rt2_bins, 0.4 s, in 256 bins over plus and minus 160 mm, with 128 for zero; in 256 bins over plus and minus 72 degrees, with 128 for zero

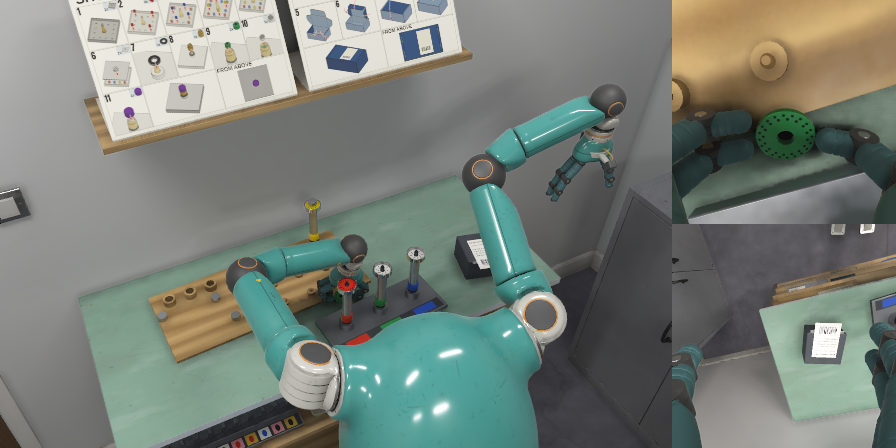R 341 -490 405, 0 0 -100, 0 100 0, 126, tips 0 -75 146, 12 74 147, -12 74 147. L 508 51 5, 21 8 -97, -15 -98 -12, 43, tips 0 31 130, 12 -30 130, -12 -29 130. Base. Camera -671 374 1376, 72 -19 -67, -26 -96 -1

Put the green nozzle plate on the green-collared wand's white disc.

0 128 128 128 128 128 128 0 128 128 128 128 128 128 128 128 128 128 128 128 128 128 128 191 128 127 128 128 130 128 128 130 128 128 128 128
